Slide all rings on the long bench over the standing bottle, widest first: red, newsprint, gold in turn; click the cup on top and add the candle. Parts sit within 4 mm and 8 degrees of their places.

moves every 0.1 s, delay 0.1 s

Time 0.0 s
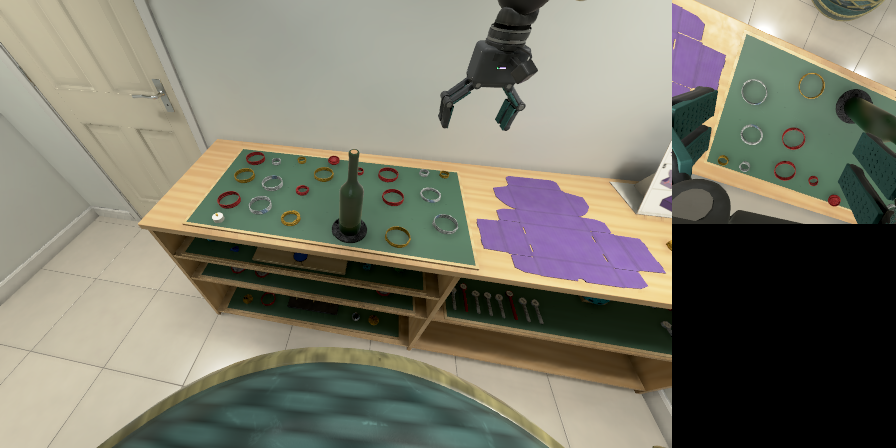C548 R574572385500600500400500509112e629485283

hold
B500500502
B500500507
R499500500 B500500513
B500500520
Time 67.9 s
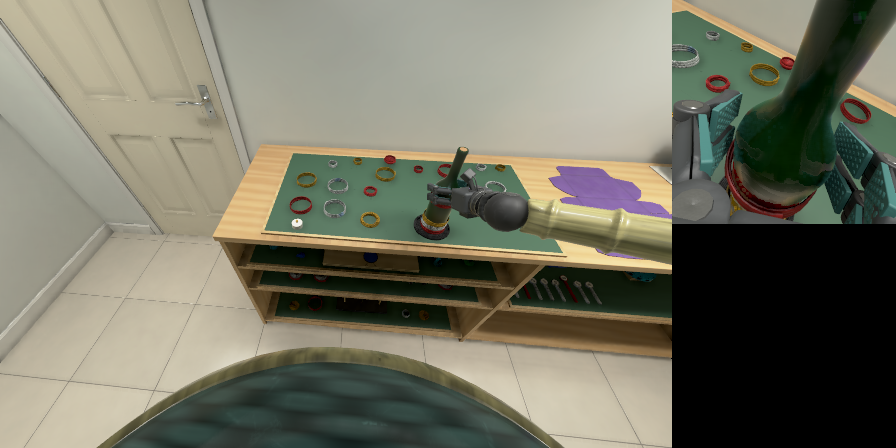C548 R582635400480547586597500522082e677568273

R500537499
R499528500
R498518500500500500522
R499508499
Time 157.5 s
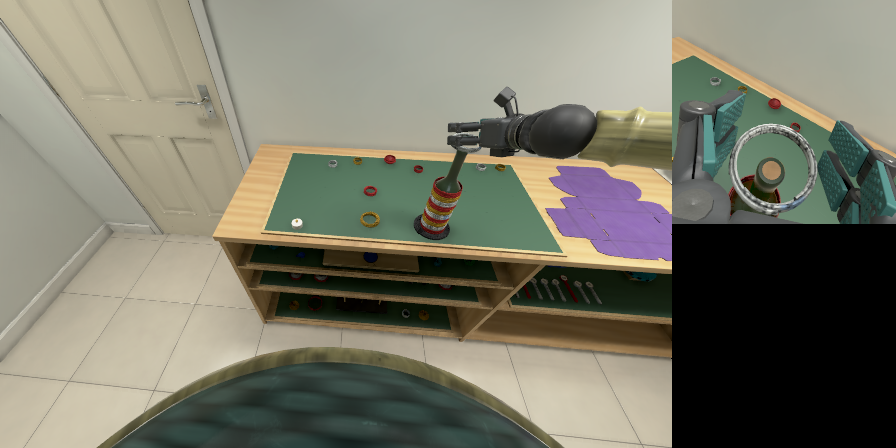C548 R582586400480547586597500522077e671530264

R500524499
R500531500
R500535500
R499536499
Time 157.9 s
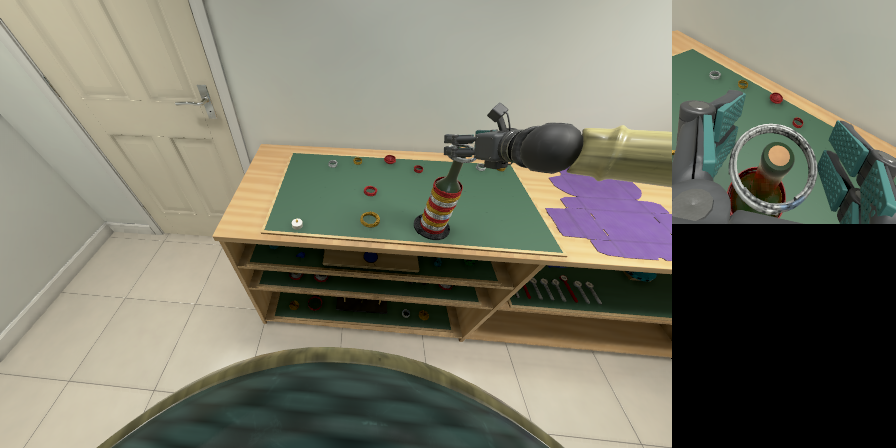C548 R582597400481547586598500522077e673538267

R499535499
R499533499
R499529500
R499523500
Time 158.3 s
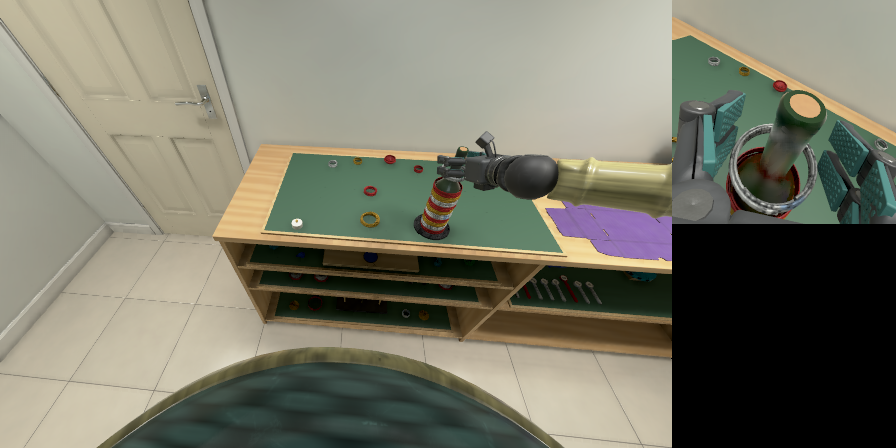C548 R582610400481547586598500522077e674544270

R499516500
R499511499499500500523
R500505499
R500502500500500500500
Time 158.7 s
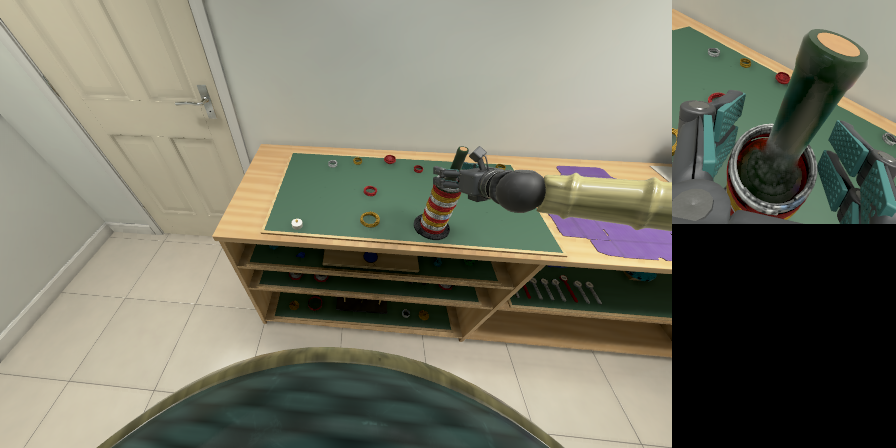C548 R582618400480547586597500522083e674548273

hold
hold
hold
R501499492
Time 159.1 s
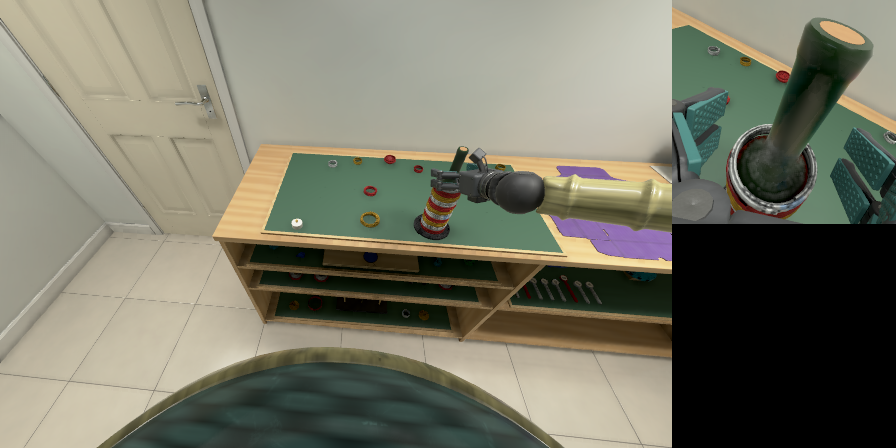C548 R582619400480547586597500522101e674549273

R503499482
R507498468
R508498460
R503501460
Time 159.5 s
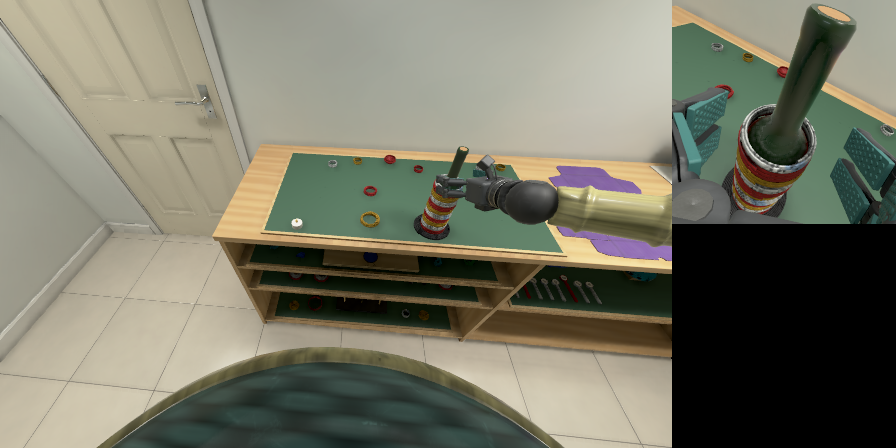C548 R584618390481547586598500522101e678552265

R495506466500501500490
R481513479500502500500
R467520490500503500500
R458525498499503500500
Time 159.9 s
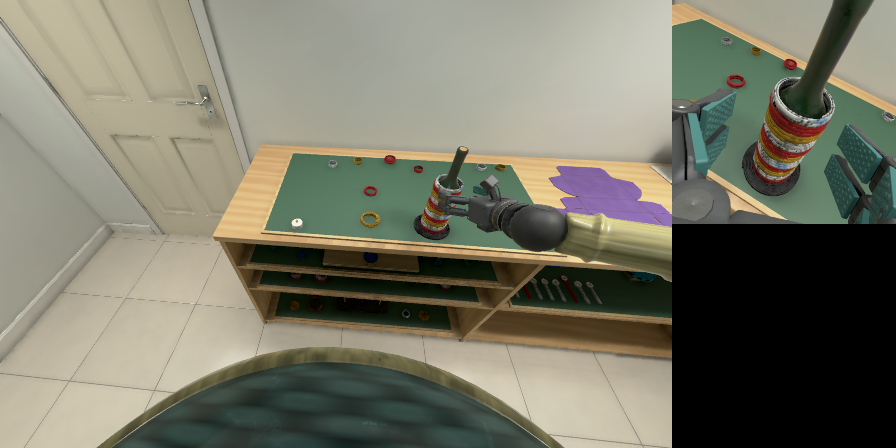C548 R580622378482546587598500520091e681558256

R453526501499504500500
R452526502500504500500
R452527503500503500500
R451527503500503500500
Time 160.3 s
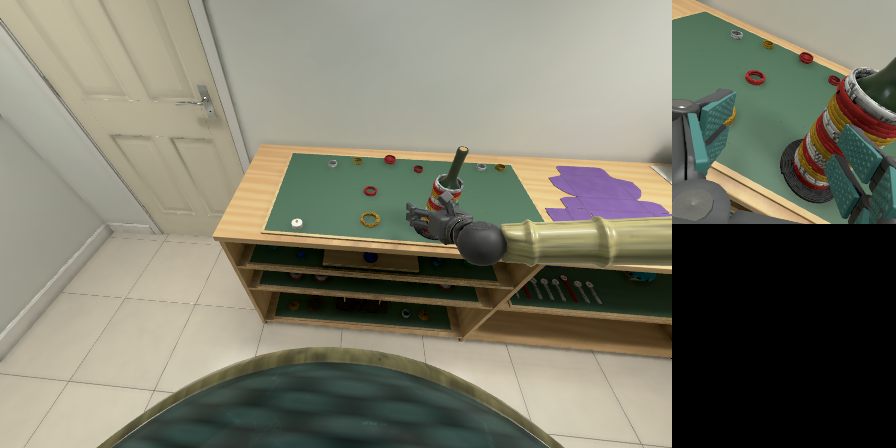C548 R560633378487547587599500514091e671554285

R452527503500504500500
R453527507500504500500
R456526513500503500500
R464524524500502500500
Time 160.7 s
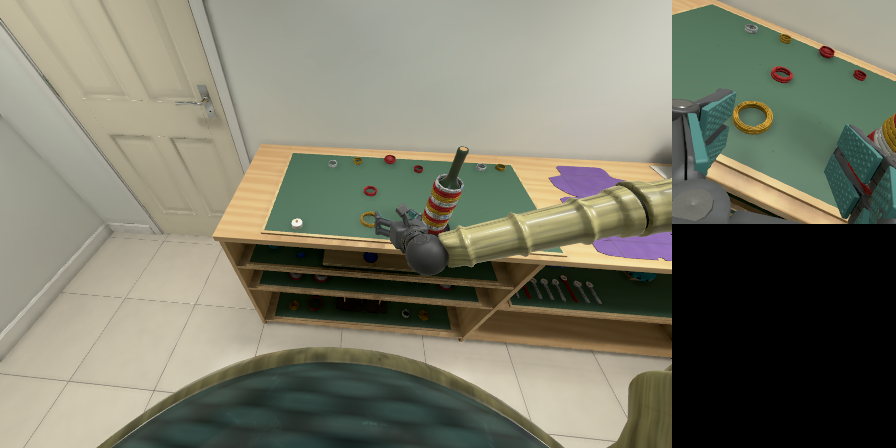C548 R540645381492547588600500509091e652558315

R474521535
R485515539500501500500
R494510536
R498505527
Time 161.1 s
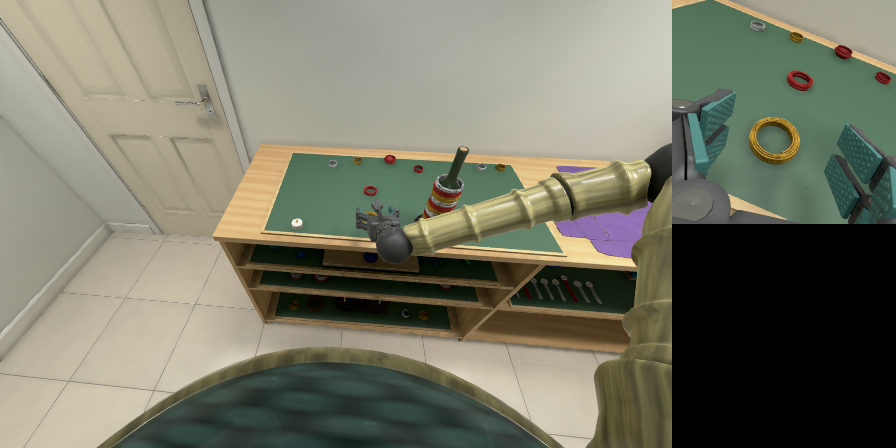C548 R530653395494547588600500506091e637564331

R500502518
R501500509
hold
hold
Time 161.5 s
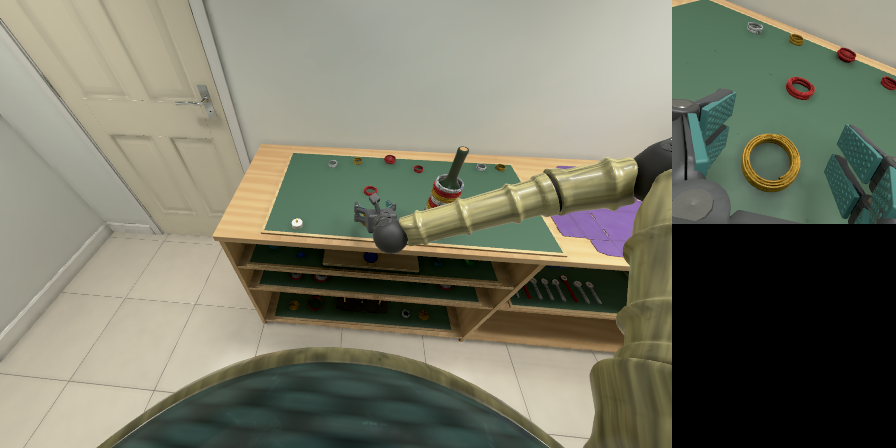C548 R530655402494547588600500507091e634565333

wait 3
R500500500
hold
hold
R500506504
R499512509
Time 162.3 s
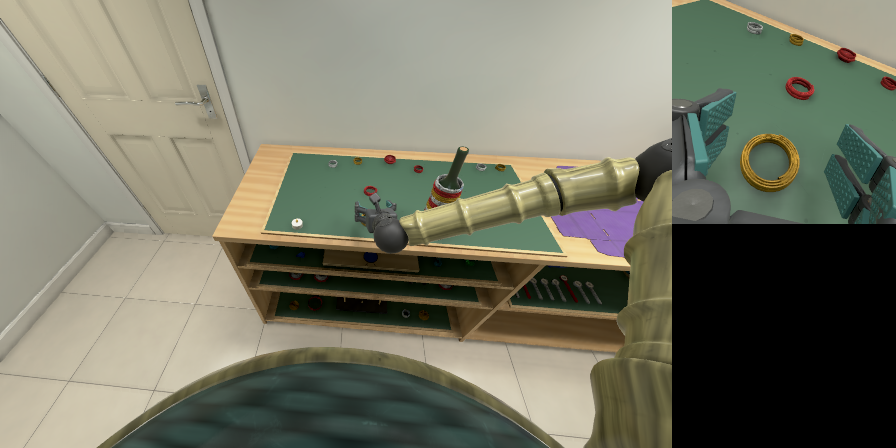C548 R530655403494547588600500507091e634565333

R499517512
R499520511
R499518507
R500514503
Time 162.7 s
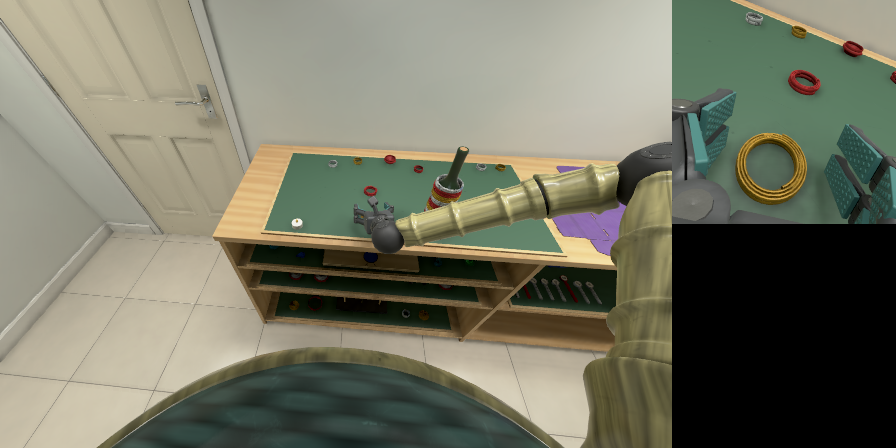C548 R530663407494547588600500507091e632571335

R500507500
hold
hold
R500500500500500500473
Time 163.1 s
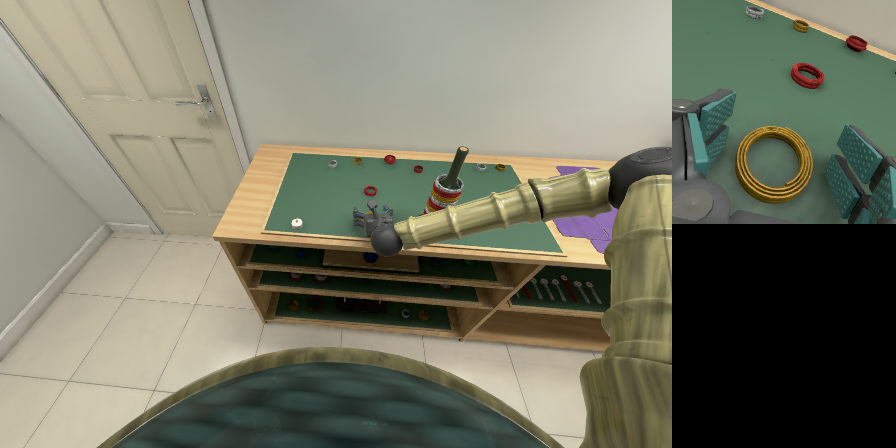C548 R530665407494547588600500507091e632572336

hold
hold
hold
hold
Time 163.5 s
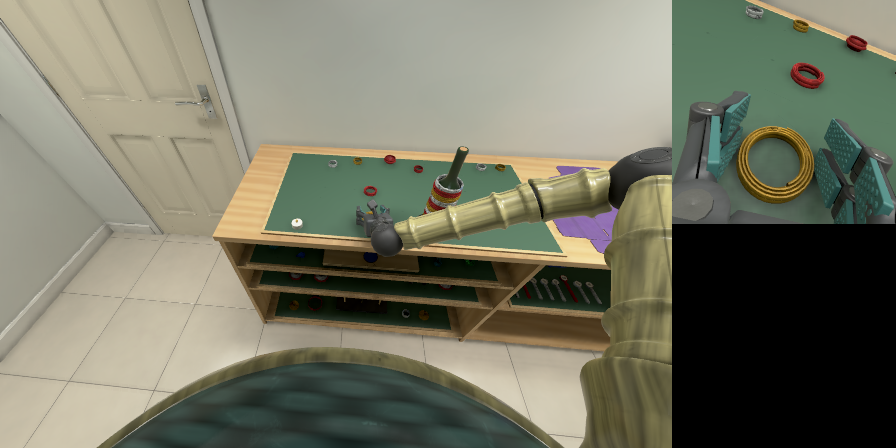C548 R530665407494547588600500507070e632572335

hold
R499499500500500500493
R499492500e499493500
R500483500e501486498
R500474500e503480496
R500469499
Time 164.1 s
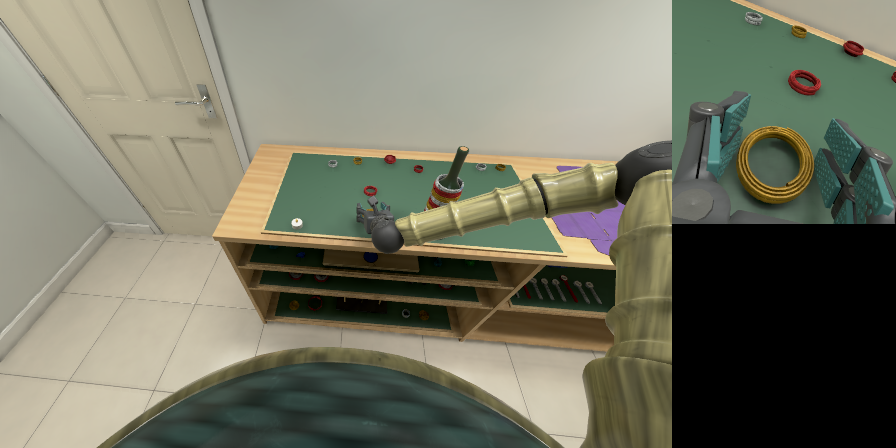C548 R530660407494547588600500507070e632569335

R500473500
R499481500
R499490500
hold
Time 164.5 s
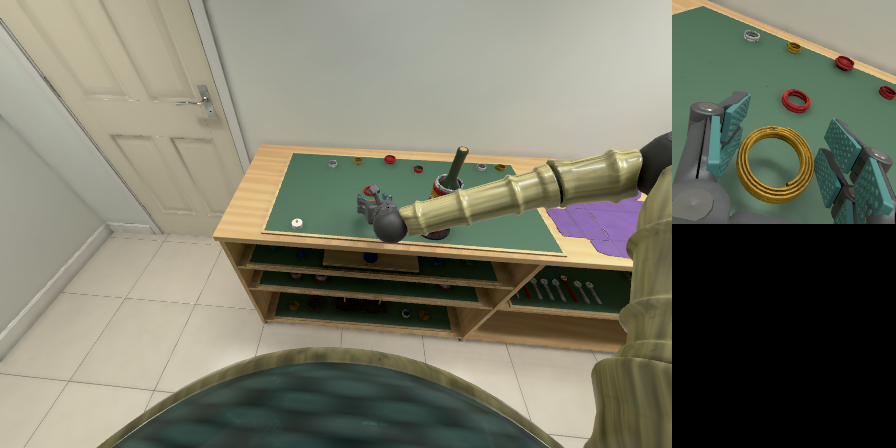C548 R530650407494547588600500507070e634562333

hold
R502493500
R505484499500499500500
R510470498
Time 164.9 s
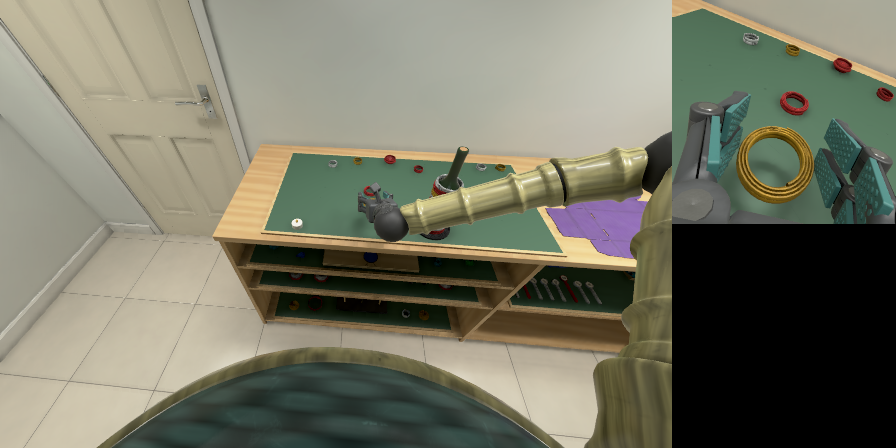C548 R531648407494547588600500507070e634560332

R515460497500499500500
R517453497500498500500
R518450497
R518449497500499500500
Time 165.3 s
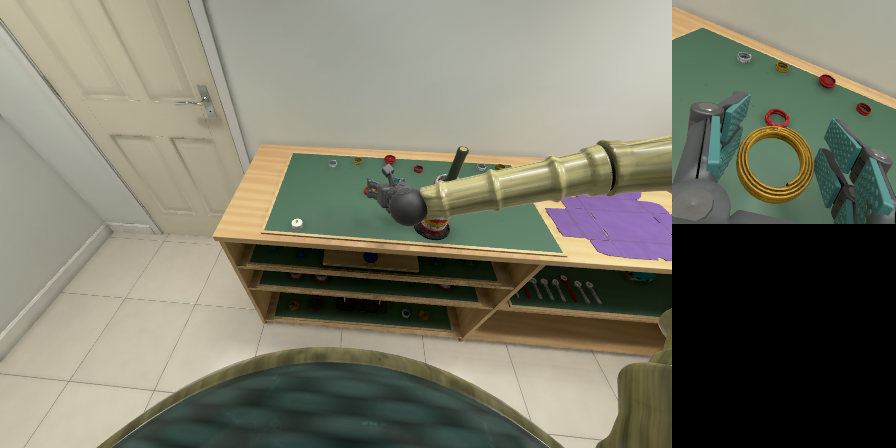C548 R537631406492547588600500509070e642550323

R517450498500499500500
R517450497500498500500
R518450497
R519450497500499500500
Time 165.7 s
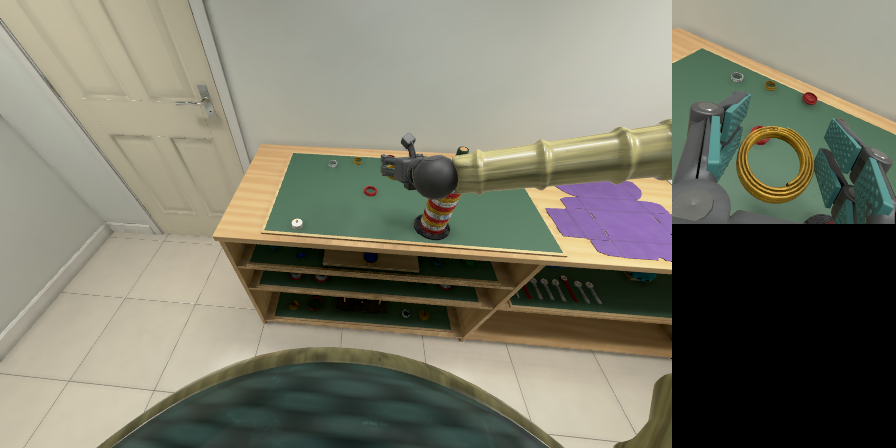C548 R545609405490547588599500511070e650538309

R519451497500498500500
R524454497500498500500
R532459495500498500500
R541470494500497500500
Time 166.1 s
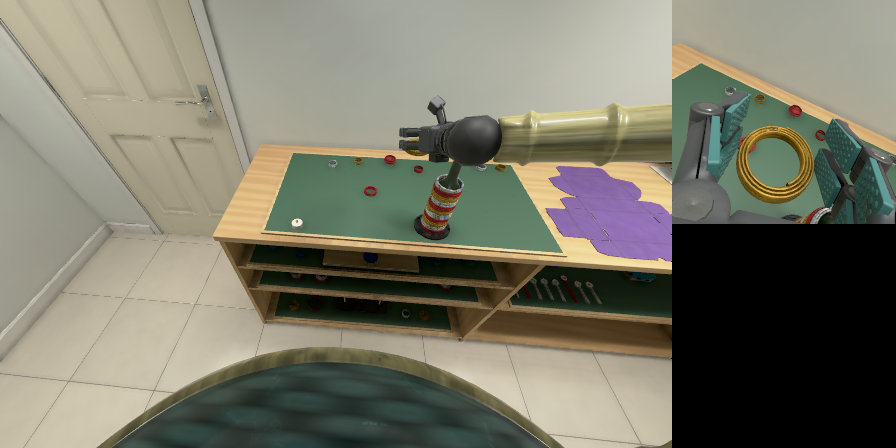C548 R555589404487547587599500514070e658529293

R547482493500496499500
R547494494500496499500
R542501494500496500500
R532504496
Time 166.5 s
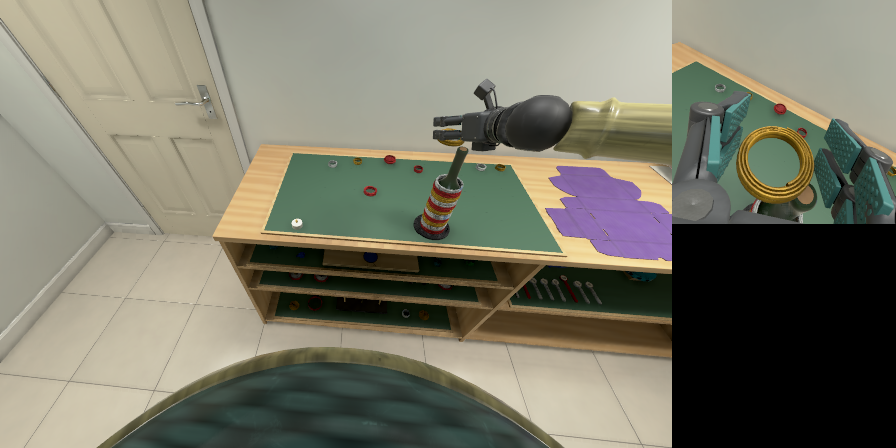C548 R574583401482547587598500520070e669532273

R522505497500499500500
R510505499
R503505499
R500503500
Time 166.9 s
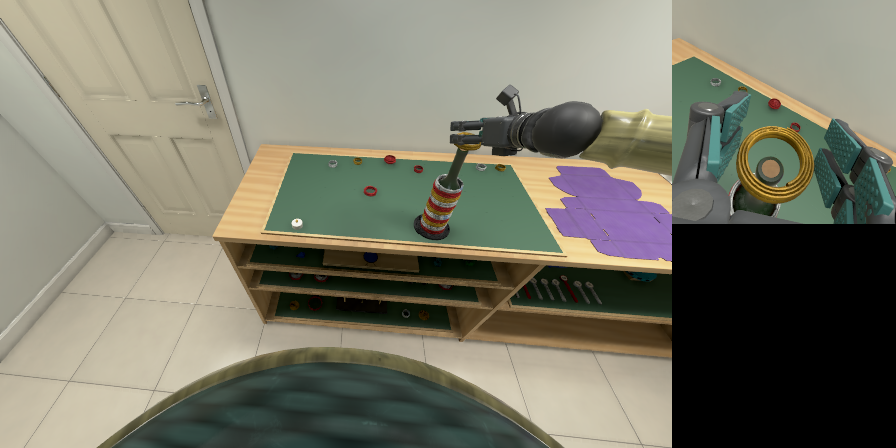C548 R582585400481547586598500522070e675539263

hold
R499500500
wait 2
R499500500500499500500
hold
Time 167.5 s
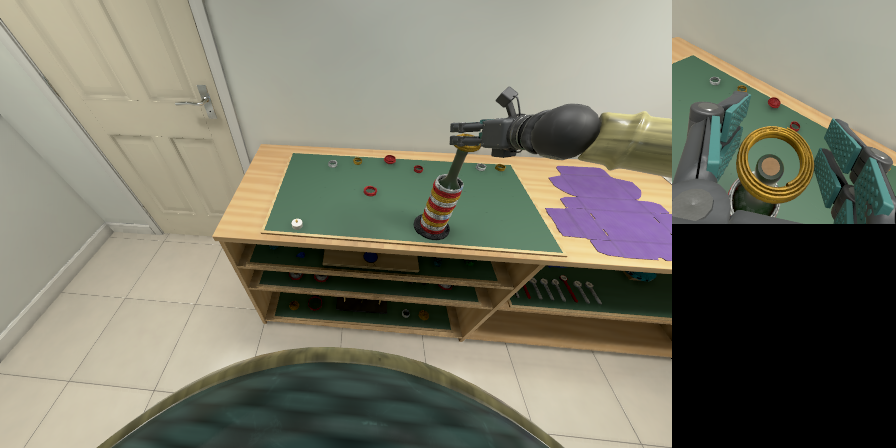C548 R583585399481547586598500522070e675539263

hold
hold
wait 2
R499508500
R498517500
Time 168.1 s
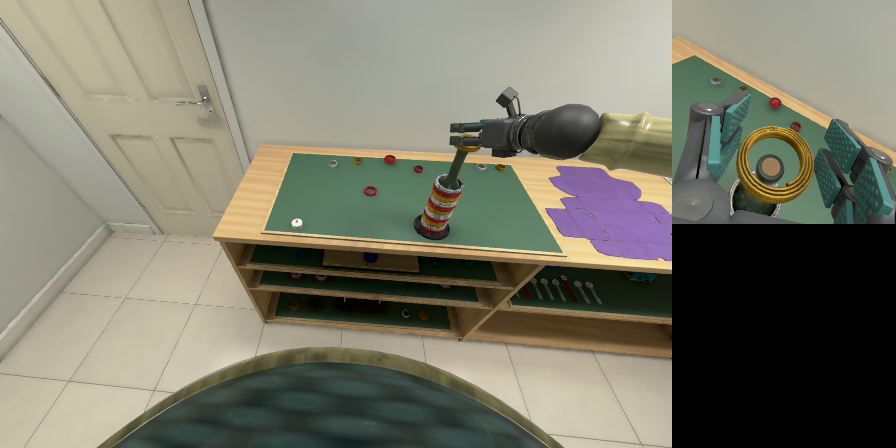C548 R583586400480547586597500523070e675539263

R499528500
R499536500
R499540500
R499539499
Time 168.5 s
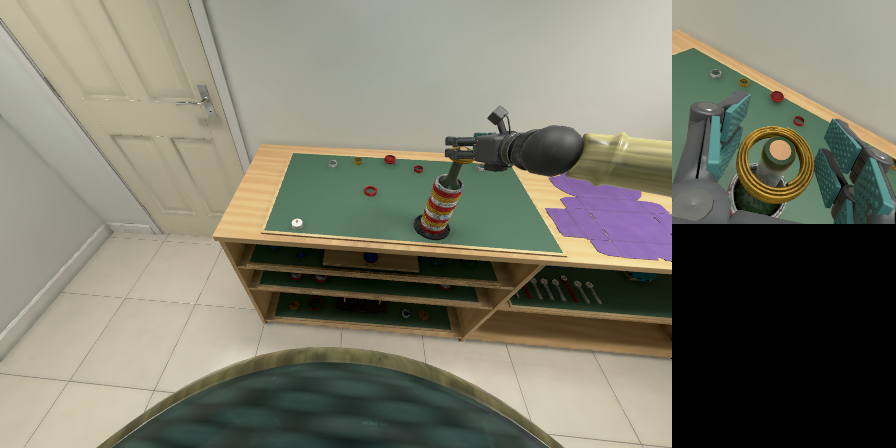C548 R582597400480547586597500522070e676544266

R499535499
R499529499
R500521500
R500513500500500500521
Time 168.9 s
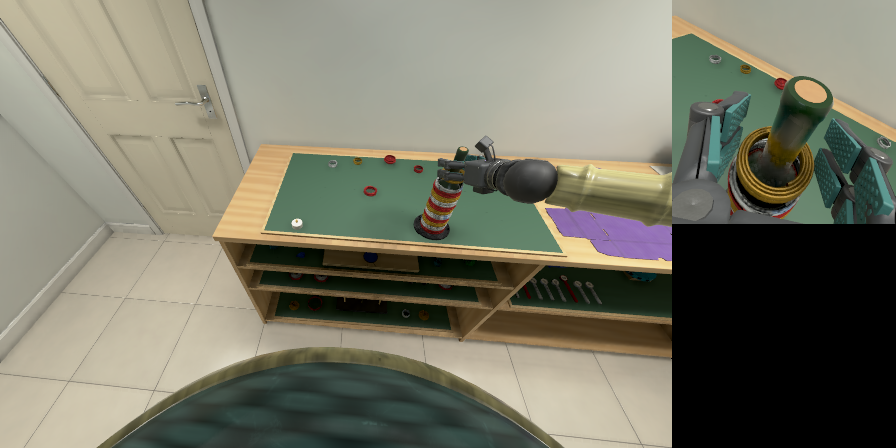C548 R582612399480547586597500523070e676551269

R499506499
hold
R499500500
hold
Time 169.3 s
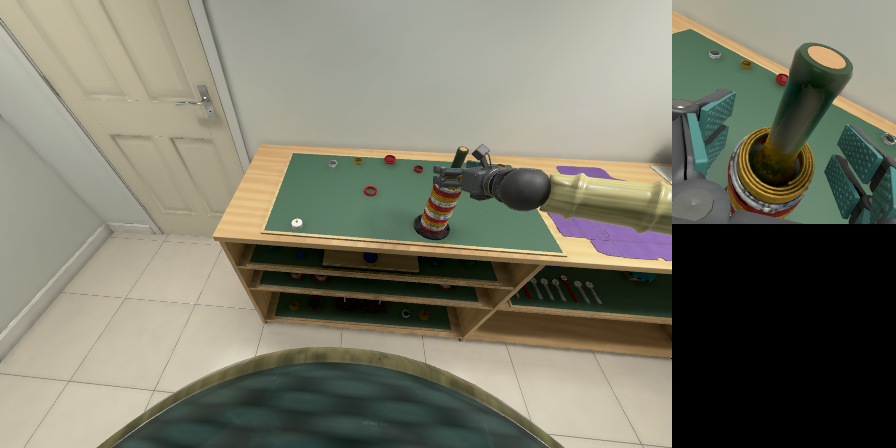C548 R582616399480547586597500522091e676553270

hold
hold
R501499491
R504499480
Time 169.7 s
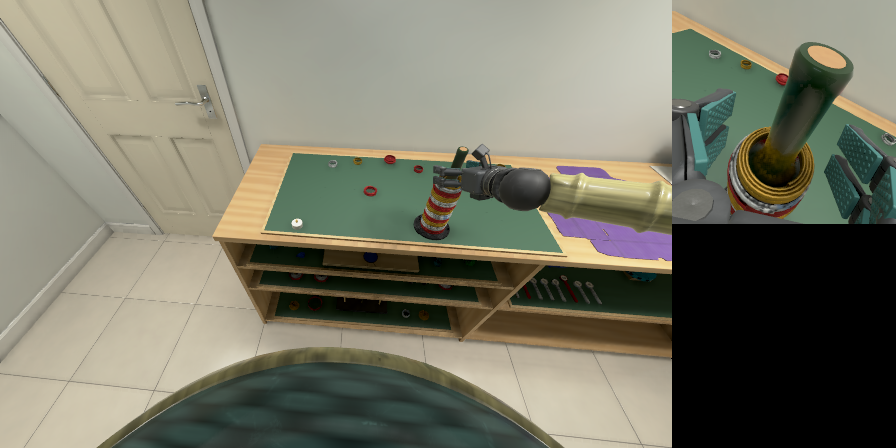C548 R583616398480547586597500523091e677553269

R508498466
R510495457
R510487457
R507477465
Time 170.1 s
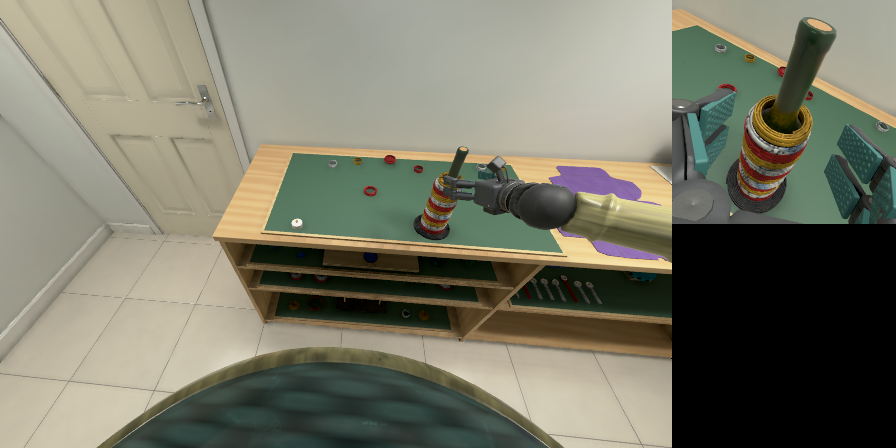C548 R586614384480547586597500522091e681559256

R503463479
R501451492
R500443499
R499442500
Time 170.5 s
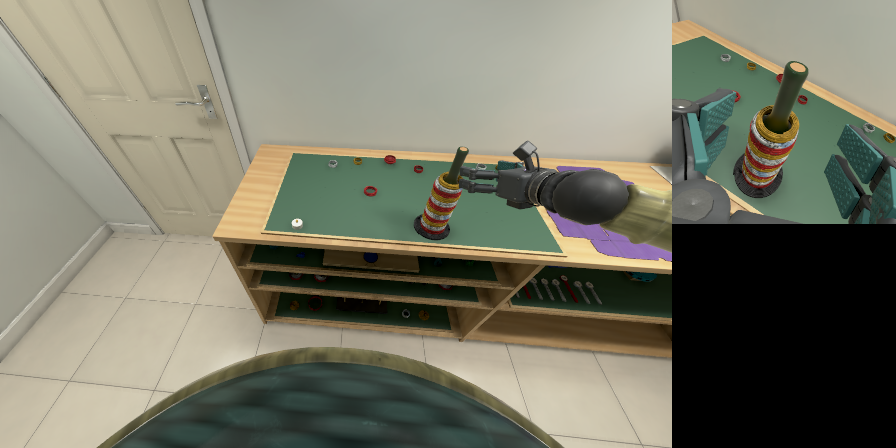C548 R588597376480547586597500523091e684564242

R495444504500502500500
R489450511500503499484
R479463523500504499500
R471477532500505500500
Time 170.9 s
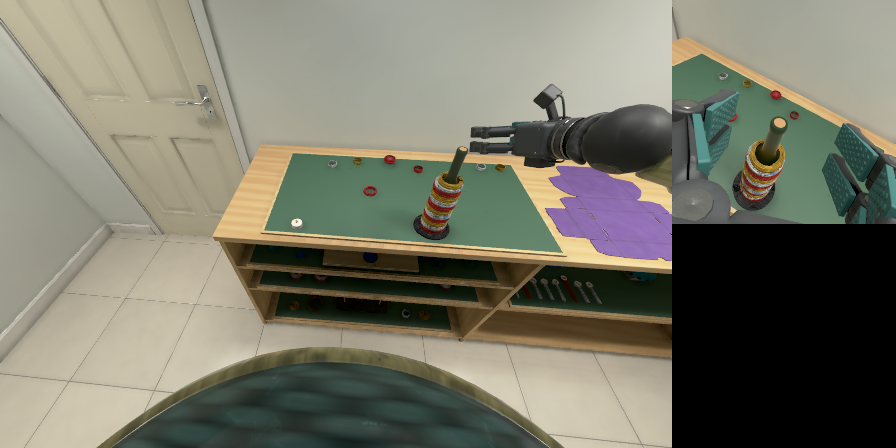C548 R585575380483547586598500520078e682553245

R465488539500507500500
R463496542501508500500
R462499543501508500500e463462564
R461501543500508500500
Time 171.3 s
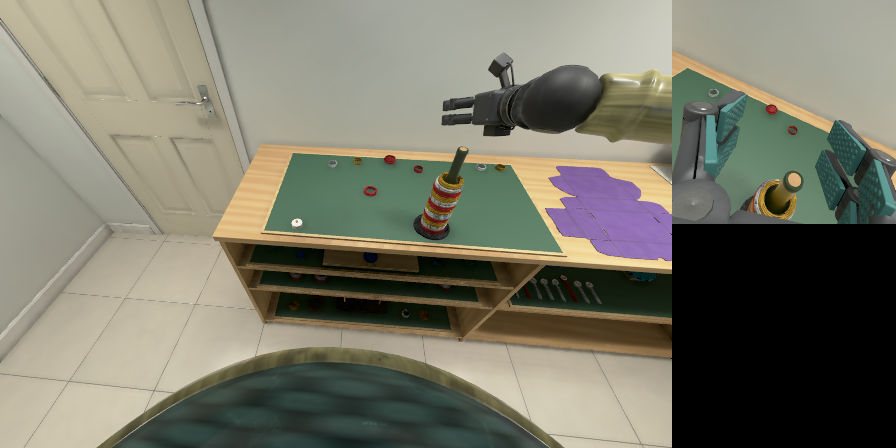C548 R570570396492547588600500509075e670529267

R462501542500508500500
R462500542501507500500
R462499542501507500500
R462500543501508500500
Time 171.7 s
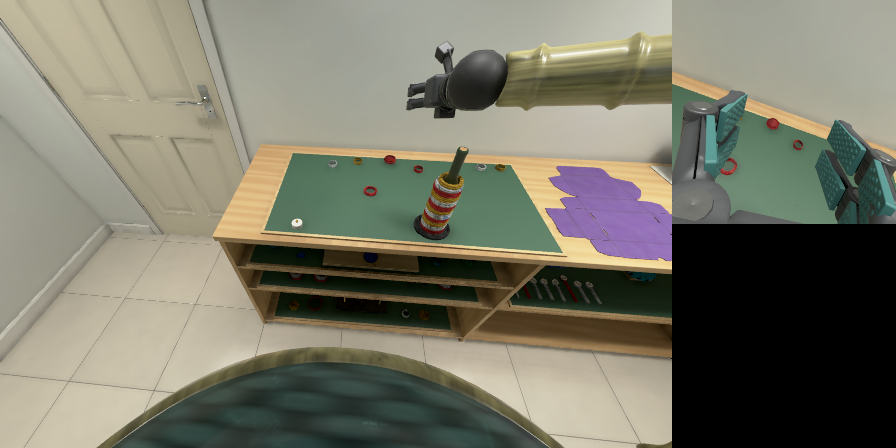C548 R554570415502547588600500498075e651516293

R463503543500508500500
R463507542500508500500
R469519536501507500500
R475533529501505500500
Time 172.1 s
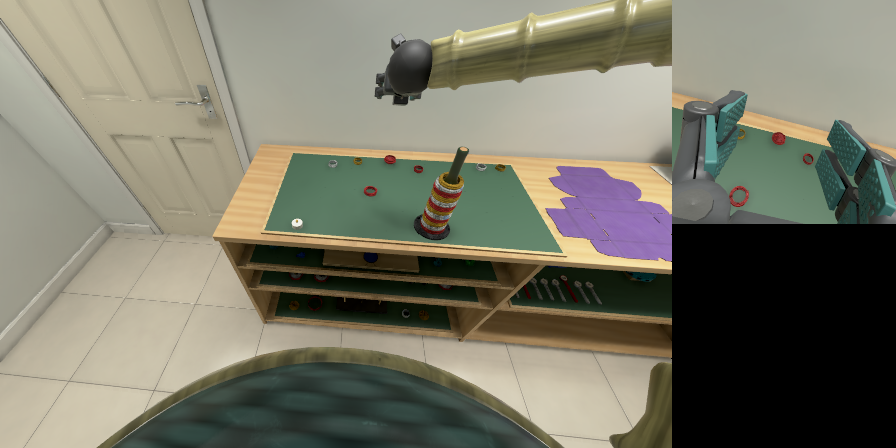C548 R539572433512547587599500486075e629511314

R486545518500503500500
R494553509500502500500
R499557503
R501558501
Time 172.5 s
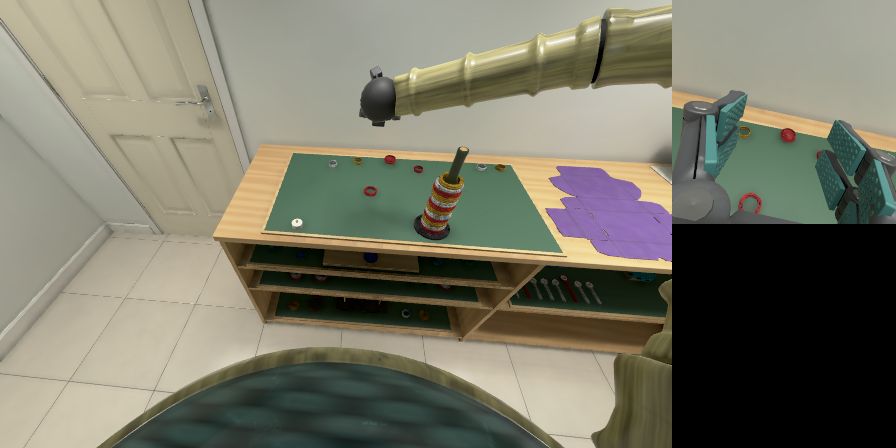C548 R533592440516547587598500482075e617518328

R501558500
R501557500
R500556500
R499557500
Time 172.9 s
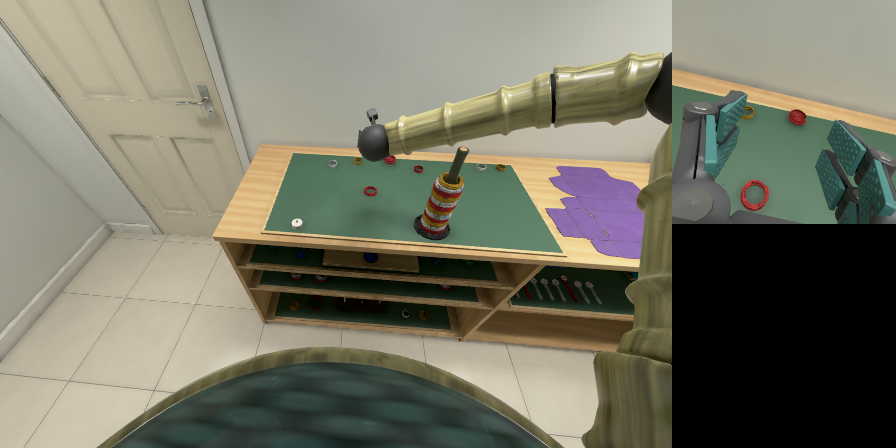C548 R533620440516547587598500482075e615535338

R500557499
R500556499
R500551500
R500544500
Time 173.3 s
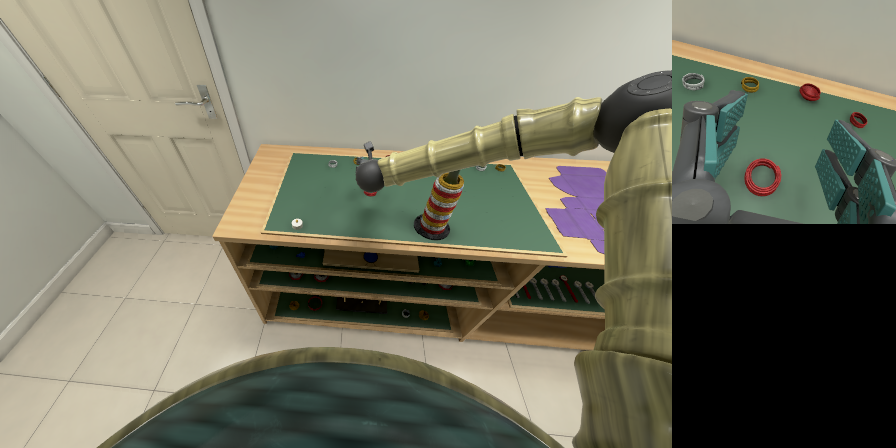C548 R533642440516547587598500482075e613547343

R499532499
R499521499
R500509500
hold
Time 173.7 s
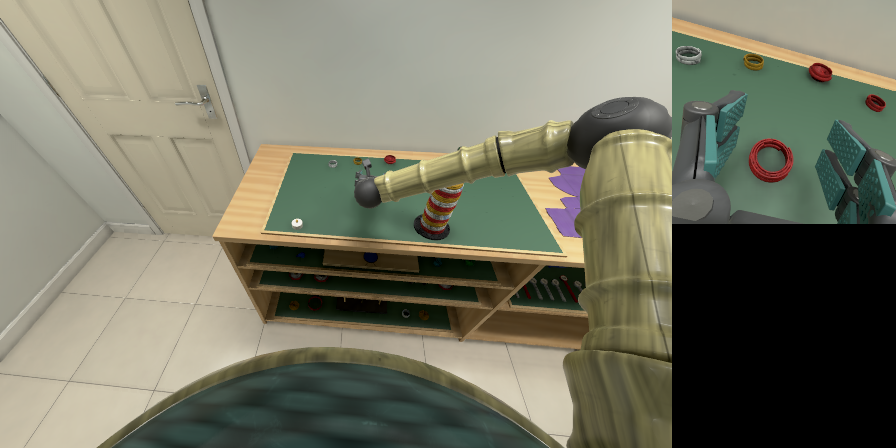C548 R533654440516547587598500482075e611557346

hold
hold
hold
R501505505
R502511510
